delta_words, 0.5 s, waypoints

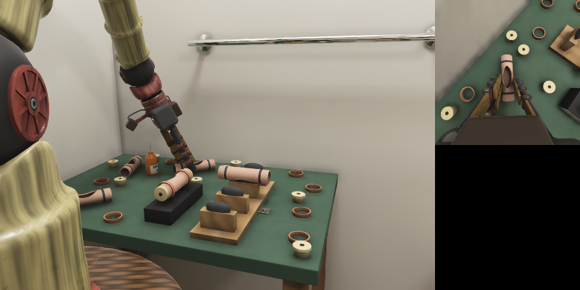R -88 303 970, 40 91 15, 36 0 -93, 29. Camera 336, -1 26 97, 100 2 0

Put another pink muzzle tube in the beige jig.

R right 48 up 131 near 41 tipnear 5 cw 17 tipleft 25 close 9
